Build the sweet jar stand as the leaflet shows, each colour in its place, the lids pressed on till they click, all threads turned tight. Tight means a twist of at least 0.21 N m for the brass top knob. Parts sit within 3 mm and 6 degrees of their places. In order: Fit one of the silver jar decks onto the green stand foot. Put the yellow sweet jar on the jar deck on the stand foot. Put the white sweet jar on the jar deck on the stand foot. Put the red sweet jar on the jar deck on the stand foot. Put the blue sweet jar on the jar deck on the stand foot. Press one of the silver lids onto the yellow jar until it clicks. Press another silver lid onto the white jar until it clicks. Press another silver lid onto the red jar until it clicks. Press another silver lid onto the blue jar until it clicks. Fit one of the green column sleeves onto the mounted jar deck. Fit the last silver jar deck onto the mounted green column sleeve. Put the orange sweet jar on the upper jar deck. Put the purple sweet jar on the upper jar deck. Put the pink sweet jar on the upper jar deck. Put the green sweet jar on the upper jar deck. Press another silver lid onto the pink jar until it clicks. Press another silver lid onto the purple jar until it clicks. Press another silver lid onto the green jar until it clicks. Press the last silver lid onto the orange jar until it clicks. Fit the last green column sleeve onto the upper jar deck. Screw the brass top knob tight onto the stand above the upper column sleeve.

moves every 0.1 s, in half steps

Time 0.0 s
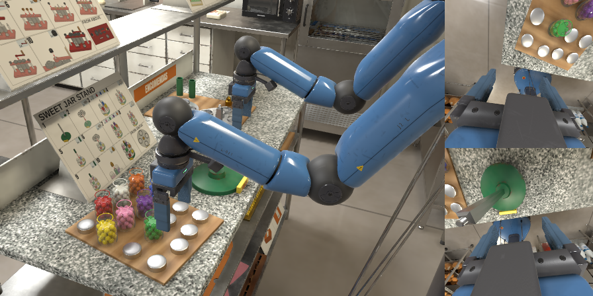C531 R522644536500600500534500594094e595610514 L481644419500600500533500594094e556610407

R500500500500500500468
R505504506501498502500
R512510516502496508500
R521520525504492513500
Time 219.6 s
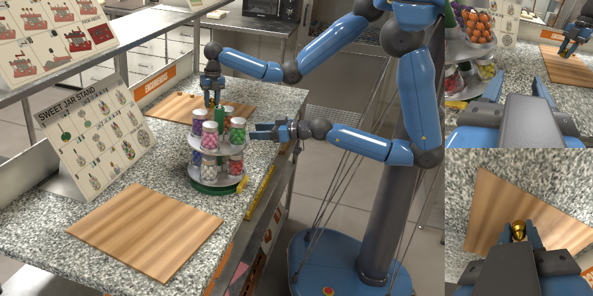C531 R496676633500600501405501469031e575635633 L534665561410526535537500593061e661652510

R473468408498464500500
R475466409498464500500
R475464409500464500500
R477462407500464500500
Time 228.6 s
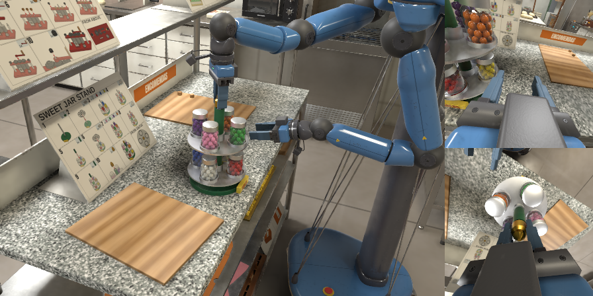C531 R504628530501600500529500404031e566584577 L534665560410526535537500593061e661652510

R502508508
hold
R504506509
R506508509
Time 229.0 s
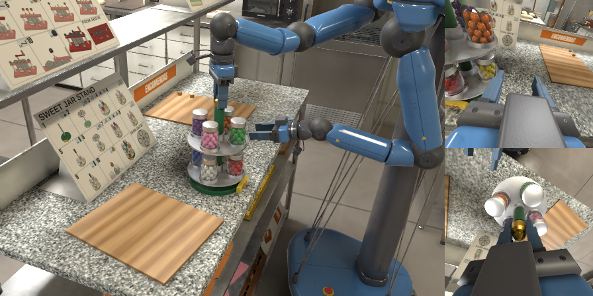C531 R504628530500600500529500404031e566586577 L534665560410526535537500593061e661652510

R508508508
R501498504500500500500
hold
R501498504
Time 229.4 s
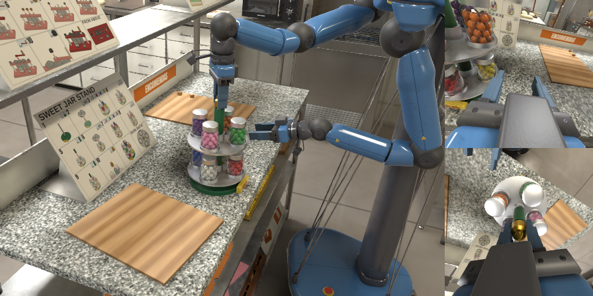C531 R504628530500600500528500404031e567586577 L534665561410526536537500593061e661652510

hold
hold
hold
R501500504
hold
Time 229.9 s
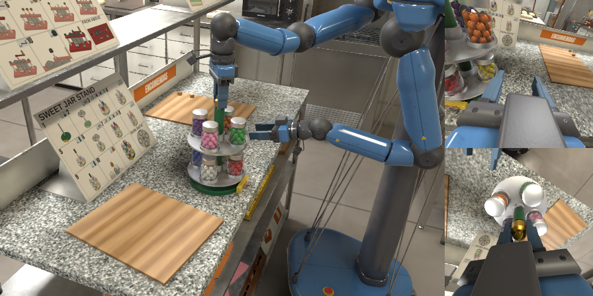C531 R504628530500600500528500404031e567586577 L534665561410526536537500593061e661652510

hold
R501500504500544500500
R501500504500590500500
R501500504500604500500
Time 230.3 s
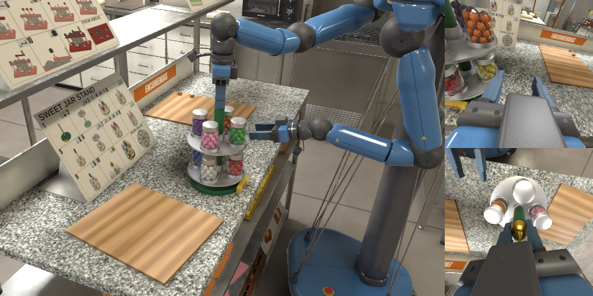C531 R504628530500600500486500401031e567586577 L534665560410526535537500593061e661652510

R501500504500606500500
R501500504500608500500
R501500506500608500500
R501500506500608500500
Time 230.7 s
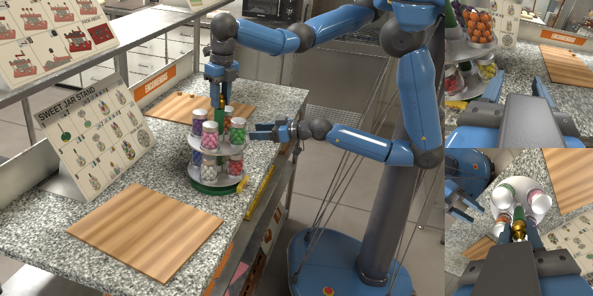C531 R504628529500600500418500442031e567586577 L534665560410526535537500593061e661652510

R501500506500608498500
R501500506500606498500
R503500505500606500500
R503500505502608500500
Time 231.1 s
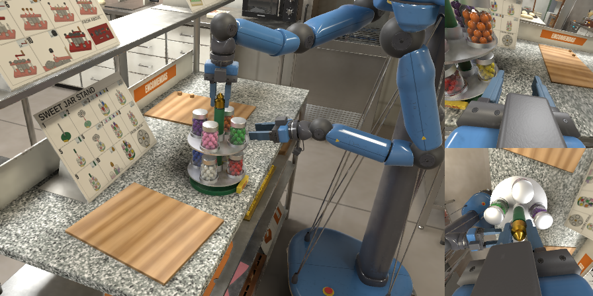C531 R504628529500600499402500519031e567587577 L534665560410526535537500593061e661652510

R503500505502608498500
R503500505502608498500
R503500505502606498500
R503500505500606498500
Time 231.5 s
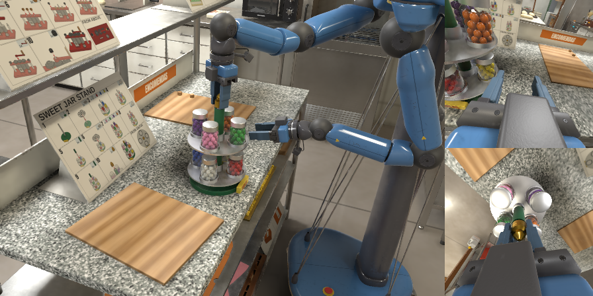C531 R504628529500600500447500585031e566586577 L534665560410526536537500593061e661652510

R503500505500608500500
R505500505500608498500
R505500505500606498500
R505500505500606498500
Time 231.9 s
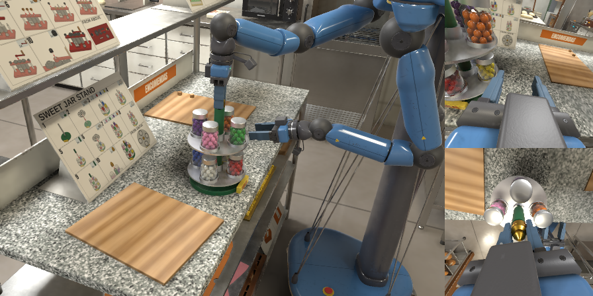C531 R504628530500600500525500597031e567586577 L534665560410526536537500593061e661652510

R505500505500608498500
R505500503500608498500
R505500503500606498500
R505500503500606500500
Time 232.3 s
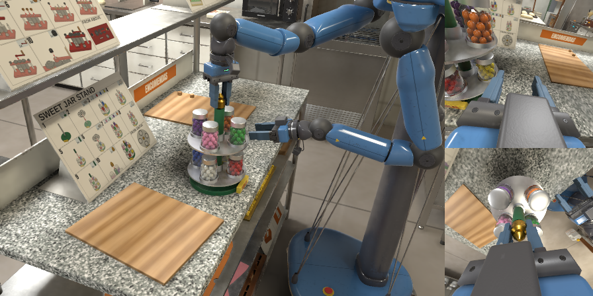C531 R504628530500600500588500548031e567586577 L534665561410526535537500593061e661652510

R503500503500606500500
R503500503500608498500
R503500503500608500500
R503500503500606500500
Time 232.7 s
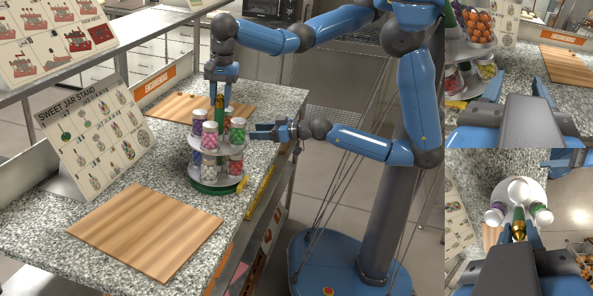C531 R504628530500600500595500469031e567587577 L534665561410526535537500593061e661652510

R503500503500600498500
R503500503502562498500
R503500503502522500500
hold
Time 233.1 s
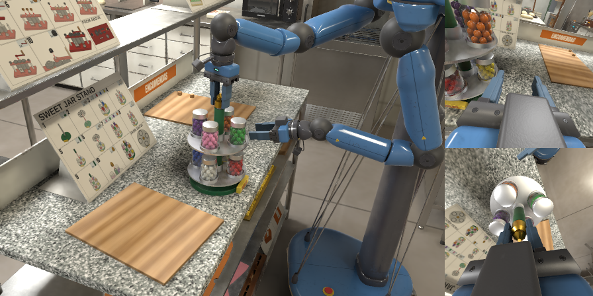C531 R504628530500600500577500437031e567586577 L534665561410526535537500593061e661652510

hold
R500498502500500500500
hold
hold
hold
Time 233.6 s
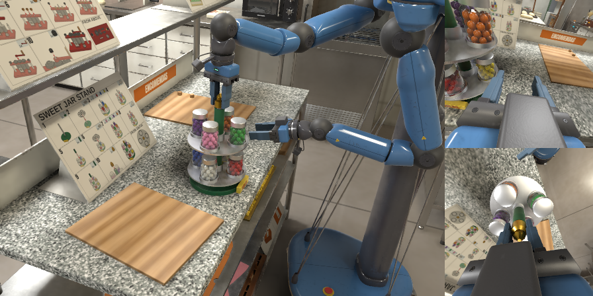C531 R504628530500600500577500437031e567586577 L534665561410526535537500593061e661652510

hold
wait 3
R500498500500500500510
R500500500500500500509
hold
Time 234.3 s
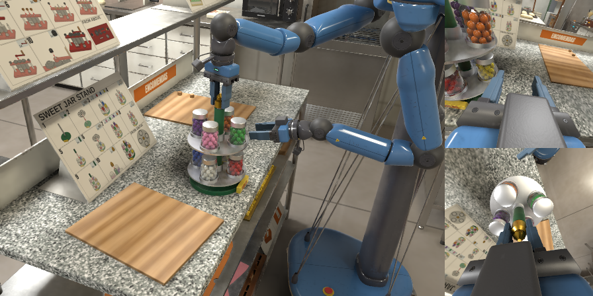C531 R504628530500600500577500437031e567586577 L534665561410526535537500593061e661652510

hold
hold
R502500502500472500500
R502500502500426500500
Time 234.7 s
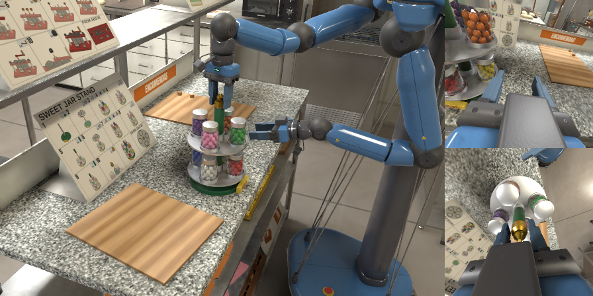C531 R504628530500600500582500443040e567586577 L534665561410526535537500593061e661652510

R502500502500400500500
R500498500500392500500
R500500500500392500500
R500498500500392500500
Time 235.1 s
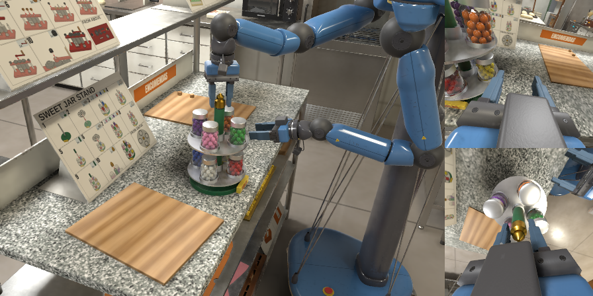C531 R504628530500600500596500530040e567586577 L534665561410526535537500593061e661652510

R500500500500392500500
R500498500500392500500
R502500502500392500500
R500498502500392500500
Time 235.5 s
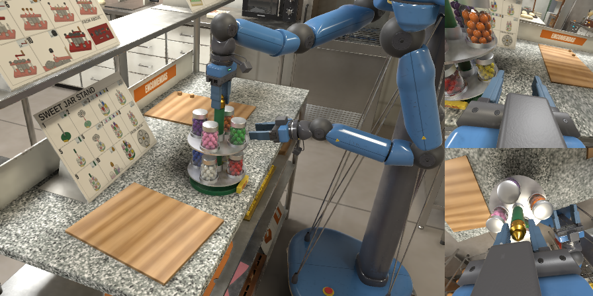C531 R505628530500600500542500591040e567587577 L534665561410526535537500593061e661652510

R500500500500392500500
R500498500500392500500
R502500500500392500500
R500498500500392500500
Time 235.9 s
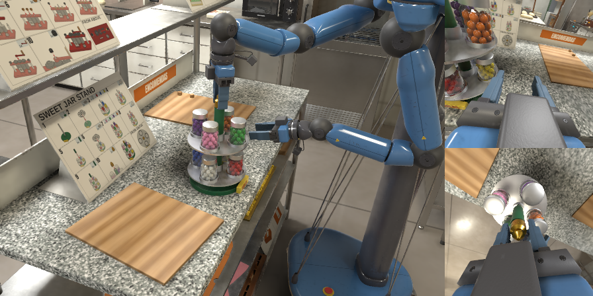C531 R504628530500600500461500592040e567587577 L534665561410526535537500593061e661652510

R500500500500392500500
R500498500500392500500
R500500500500392500500
R500498500500392500500
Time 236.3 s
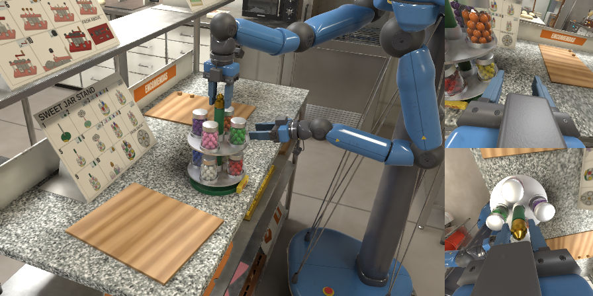C531 R504628530500600500406501534040e566586577 L534665561410526535537500593061e661652510

R502500502500392500500
R502500502500392500500
R500500500500392500500
R500498500500392502500
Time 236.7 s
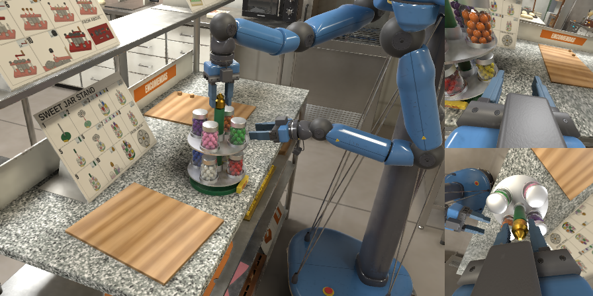C531 R504628530500600500412500453040e566586577 L534665561410526535537500593061e661652510

R500498500500392500500
R500500500500392500500
R500498500498392500500
R502500500500392500500
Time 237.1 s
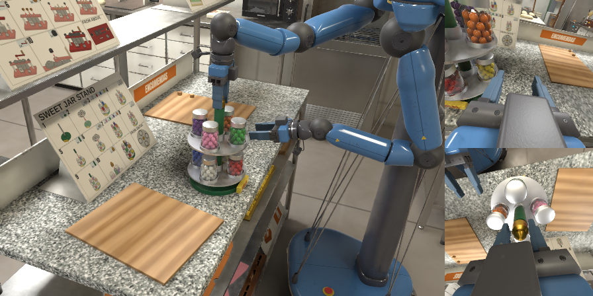C531 R504628530500600500476500403040e566586577 L534665561410526535537500593061e661652510

R500498500500392500500
R500500500500392500500
R500500502500420500500
R500500500500464500500
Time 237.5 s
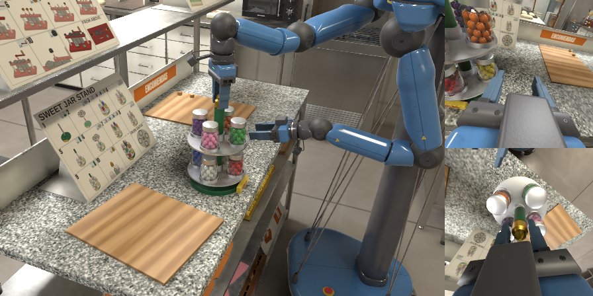C531 R504628530500600500539500408040e566586577 L534665561410526535537500593061e661652510

hold
R500498500500500500460
hold
hold
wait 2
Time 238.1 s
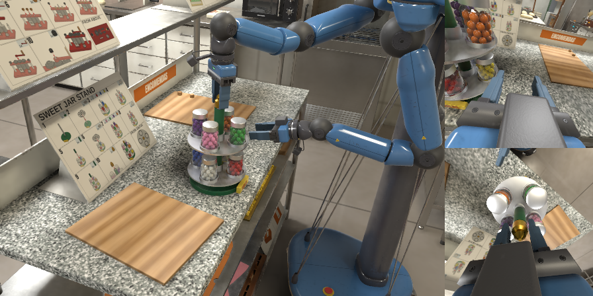C531 R504628530500600500542500409040e566585577 L534665561410526535537500593061e661652510

hold
hold
hold
R500500502
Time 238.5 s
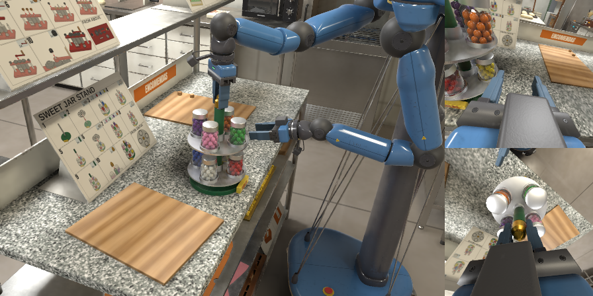C531 R504628530500600500542500409031e566585577 L534665561410526535537500593061e661652510

R500500502500530500500
R500500502500574500500
R500500502500600500500
R500500502500608500500
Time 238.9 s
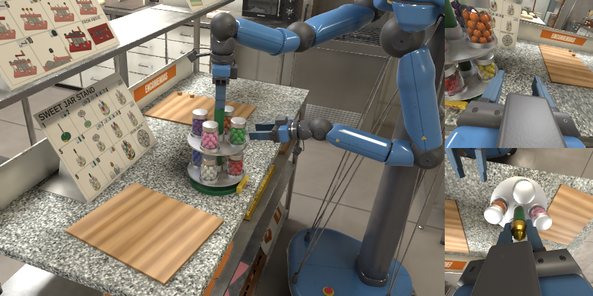C531 R504628530500600500496500400031e566586577 L534665560410526535537500593061e661652510

R501500504500608500500
R501500504500608500500
R501500504500610500500
R501500504500610500500
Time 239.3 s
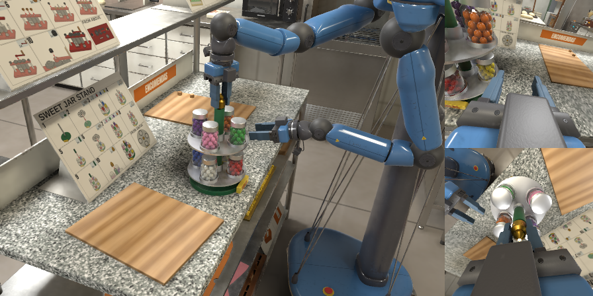C531 R504628529500600500417500444031e567586577 L534665560410526535537500593061e661652510

R501500506502608500500
R501500506502608500500
R501500506500590500500
R501500506502560500500
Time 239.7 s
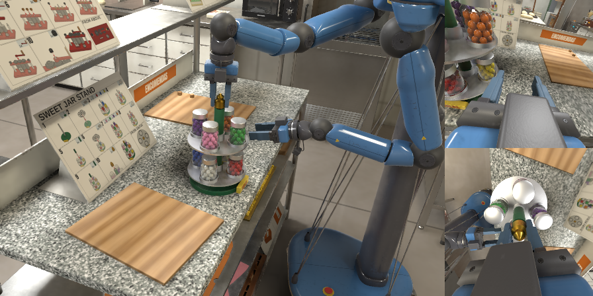C531 R504628529500600499401500513031e567586577 L534665560410526535537500593061e661652510

R503500505502542500500
R503500505500536500500
R503500505500536500500
R503500505502536500500
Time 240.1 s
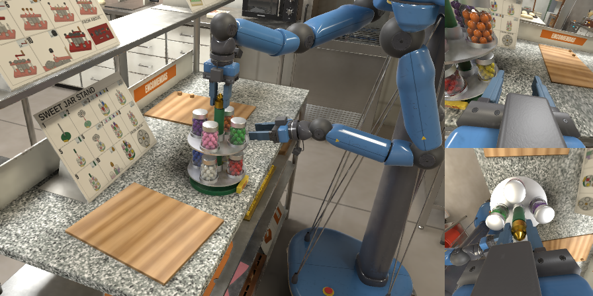C531 R504628529500600499408500540031e567586577 L534665560410526536537500593061e661652510

R503500505502556498500
R503500505502586498500
R503500505502602500500
R505500505500606498500
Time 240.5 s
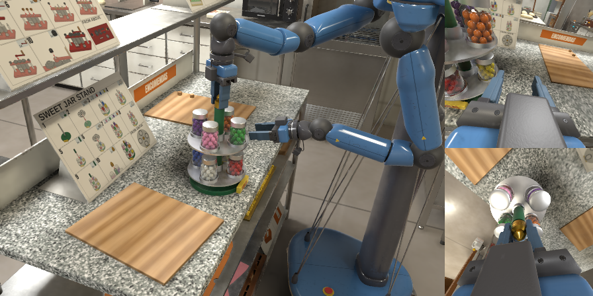C531 R504628529500600500452500588031e566586577 L534665560410526536537500593061e661652510

R505500505500608498500
R505500505502608498500
R505500505502590498500
R505500503500560500500
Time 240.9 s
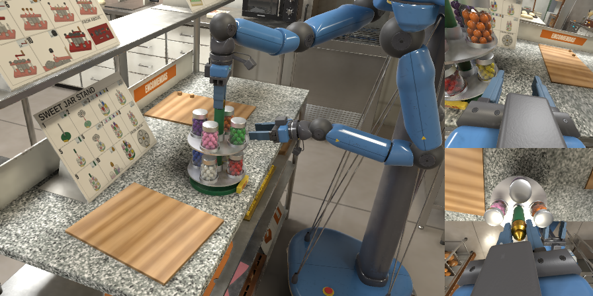C531 R504628530500600500517500599031e566586577 L534665561410526536537500593061e661652510

R505500503500542500500
R505500503500536498500
R505500503500536498500
R505500503500536498500
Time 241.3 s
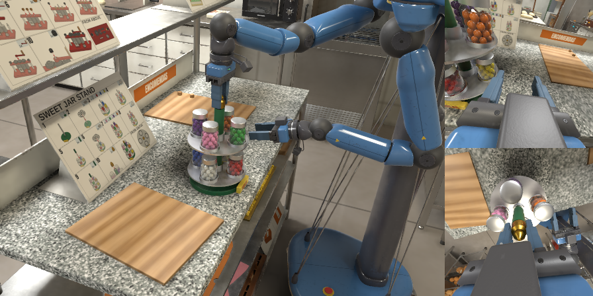C531 R504628530500600500549500587031e566586577 L534665561410526535537500593061e661652510

R505500503500554500500
R505500503500584500500
R504500501500602498500
R504500501500608498500
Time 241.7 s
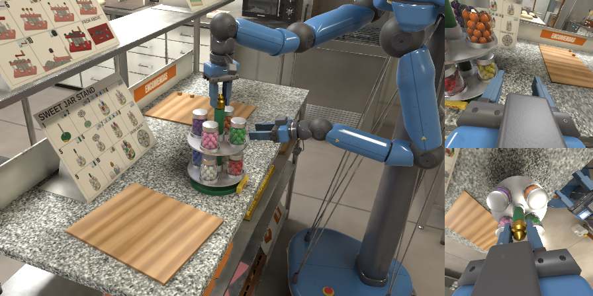C531 R504628530500600500592500539031e566586577 L534665561410526536537500593061e661652510

R504500501500608500500
R502500502502608500500
R502500502500608498500
R502500502500608500500
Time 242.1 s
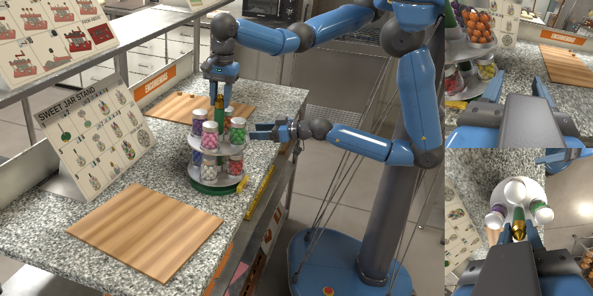C531 R504628530500600500591500458031e567586577 L534665561410526535537500593061e661652510

R502500502500580500500
R502500502500536500500
hold
hold
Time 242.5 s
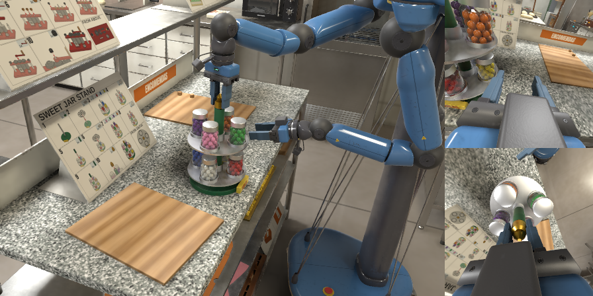C531 R504628530500600500577500436031e567587577 L534665561410526535537500593061e661652510

R500500502500500498510
R500500502500500498509
hold
R500500500500498500500
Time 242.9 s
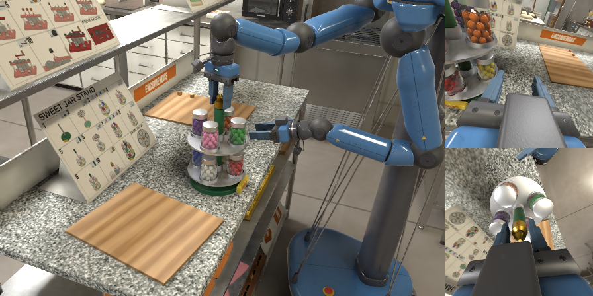C531 R504628530500600500577499436041e566586577 L534665561410526535537500593061e661652510

R500498500500488500500
R502498500500450500500
R502498500500410500500
R502500500500394500500
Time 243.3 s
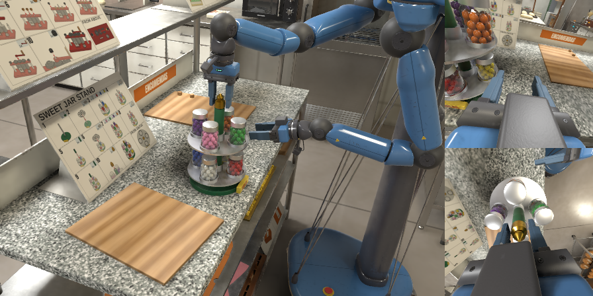C531 R504628530500600500598500479040e566586577 L534665561410526535537500593061e661652510

R500500500500392500500
R500500500500392500500
R500498500500392500500
R500500500500392500500
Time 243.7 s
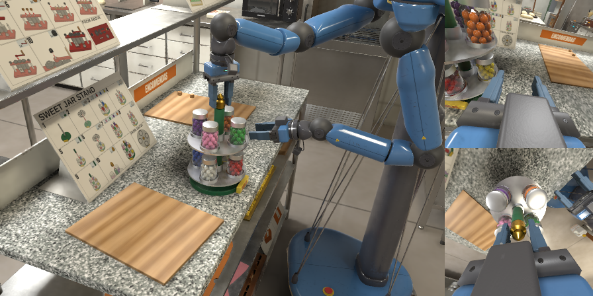C531 R504628530500600500582500558040e567586577 L534665561410526535537500593061e661652510

R500500500500392500500
R500500500500392500500
R500500500500392500500
R500500502500392500500
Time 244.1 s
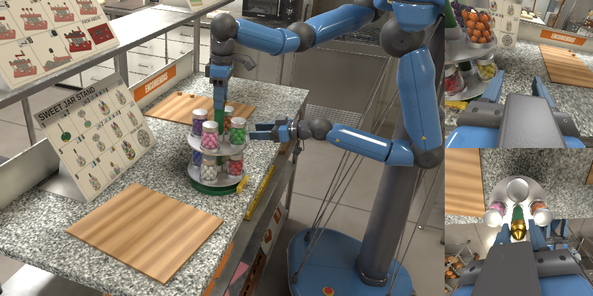C531 R504628530500600500512500599040e567586577 L534665561410526535537500593061e661652510

R500498502500392500500
R500498500500392500500
R500498500500392500500
R502500500500392498500
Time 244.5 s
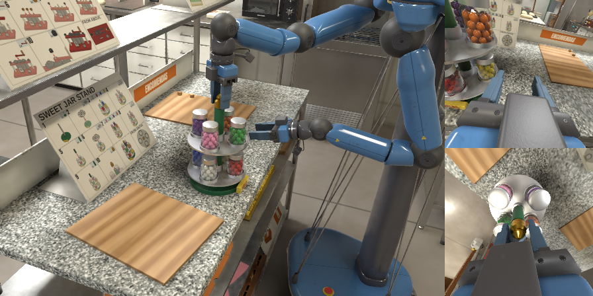C531 R504628530500600500435500576040e567586577 L534665561410526535537500593061e661652510

R502500500500392498500
R500500500500392500500
R500500500500392500500
R500500500500392500500
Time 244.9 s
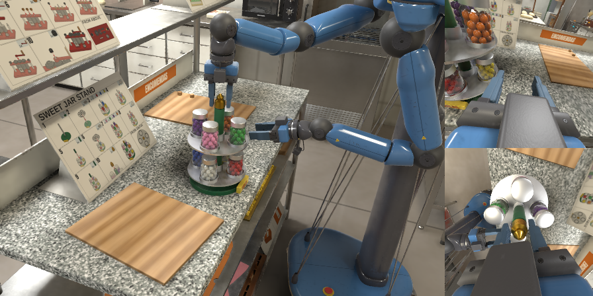C531 R504628530501600500400501503040e566585577 L534665561410526535537500593061e661652510

R500498500498392500500
R500500500498392500500
R500500502500392500500
R500500502500392502500
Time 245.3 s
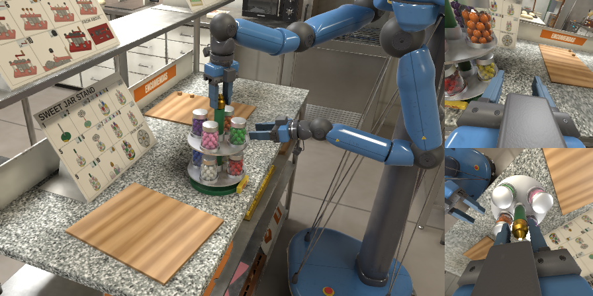C531 R504628530500600500431500428040e566586577 L534665561410526535537500593061e661652510

R500498500500392502500
R502500500500392500500
R502498500500392500500
R500500500500392500500
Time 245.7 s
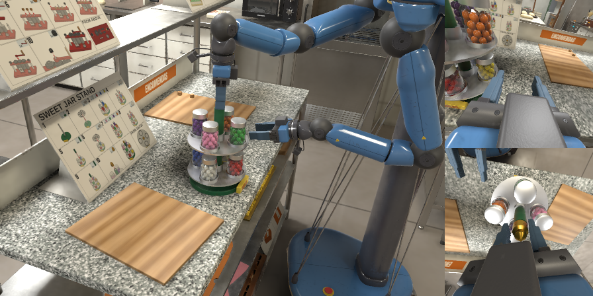C531 R505628530500600500496500400040e567587577 L534665561410526535537500593061e661652510

R500498500500402500500
R500498500500442500500
hold
hold
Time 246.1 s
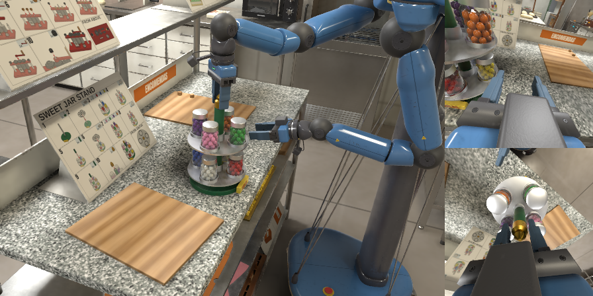C531 R504628530500600500542500409040e567586577 L534665561410526535537500593061e661652510

R500500500500500500460
hold
hold
hold
hold
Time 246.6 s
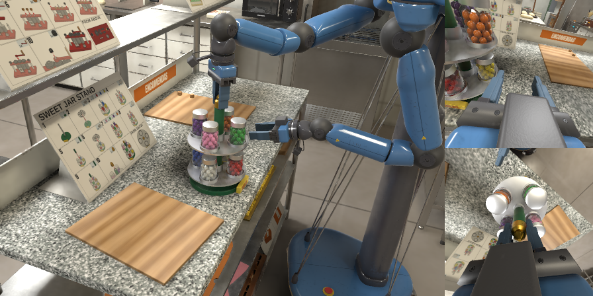C531 R504628530500600500542500409032e567586577 L534665561410526535537500593061e661652510

hold
R500498502500504500500
R500498502500518500500
R500500502500530500500
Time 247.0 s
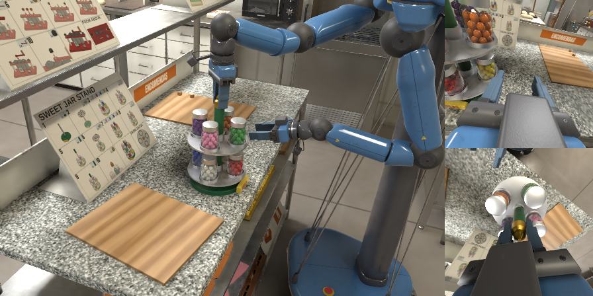C531 R504628530500600500533500406031e567586577 L534665561410526535537500593061e661652510

R500500502500536500500
R500500502500536500500
R500500502500536500500
R500500502500544500500
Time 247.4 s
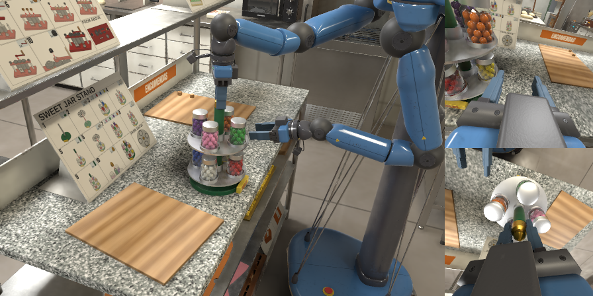C531 R504628530500600500506500400031e567586577 L534665560410526535537500593061e661652510

R500500502500570500500
R499500504500596500500
R499500504500606500500
R499500504500608500500
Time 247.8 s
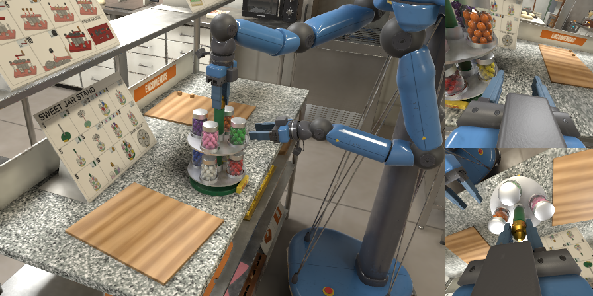C531 R504628529500600500439500421031e567586577 L534665560410526535537500593061e661652510

R501500504500610500500
R501500504500610500500
R501500506500610500500
R501500506500610500500
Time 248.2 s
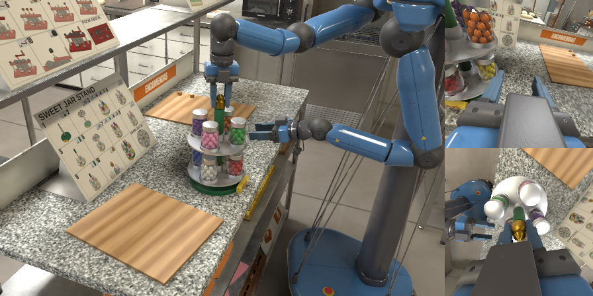C531 R504628529500600500400500493031e567586577 L534665560410526535537500593061e661652510

R501500506502610500500
R503500505502608500500
R503500505500608500500
R503500505500608500500
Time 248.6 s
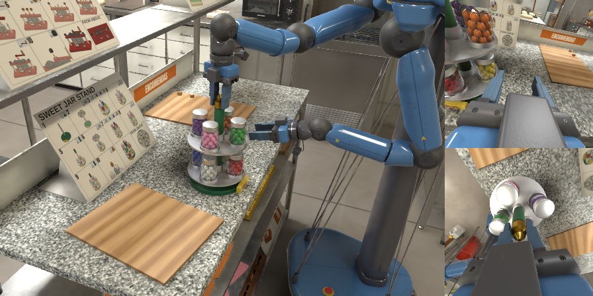C531 R504628529500600500427500569031e567586577 L534665560410526536537500593061e661652510

R503500505502610498500
R505500505502610498500
R505500505500608500500
R505500505500602500500
